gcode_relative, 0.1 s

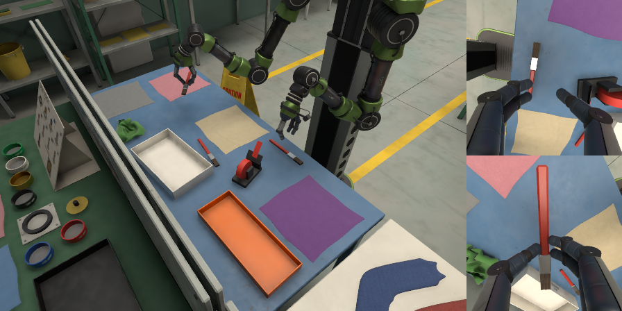R 524 -446 181, 1 0 -100, -81 59 -1, 11, tips 0 -13 145, 12 14 146, -12 16 146. L 378 98 146, 3 1 -100, 99 12 3, 37, tips 0 28 146, 12 -26 147, -12 -26 147. Base. Camera 1062 696 944, -40 -57 -72, -80 60 -3

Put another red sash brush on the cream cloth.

T1 G91 G1 X0.0 Y0.0 Z0.0 A0.0 B0.0 C0.0 S0.0
T2 G91 G1 X-4.7 Y-3.6 Z-8.8 A0.0 B0.1 C-0.9 S35.2
